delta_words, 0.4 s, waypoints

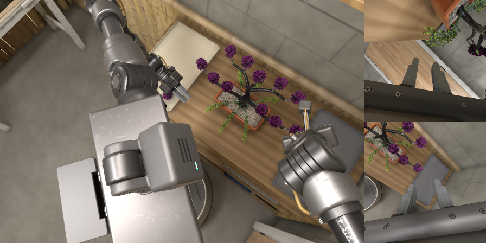R 309 690 167, 38 84 40, 86 -48 18, 36. L -25 1085 426, 69 38 -62, 56 -82 12, 26. Base. Camera 1983, -4 96 28, 100 4 0

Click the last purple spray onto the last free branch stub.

R near 1 tipaway 0 L left 26 down 17 away 24 tipaway 15 cw 11 tipleft 4 open 1 B500500501
